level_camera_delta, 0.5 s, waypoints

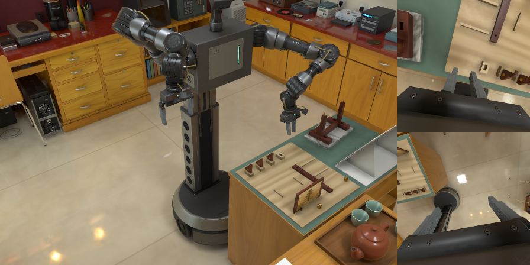R -107 788 1182, 0 100 0, -82 0 -58, 110. L 465 1196 1615, 13 98 -17, -78 0 -62, 28. Base. Camera 1332, -2 59 81, 100 3 0

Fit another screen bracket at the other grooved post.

R500500499500500500500 L366515408500506500500 B500500500
